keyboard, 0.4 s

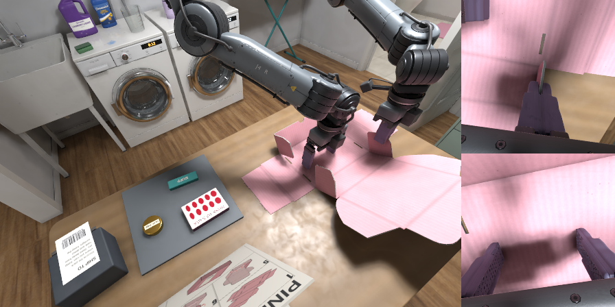R 224 543 430, 0 100 1, 85 0 52, 94. L 386 481 435, 3 100 -3, 85 -1 52, 3. Base. Camera 1418, -7 76 65, 100 9 0

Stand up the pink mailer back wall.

L> a19 f8 w29 k14 l8
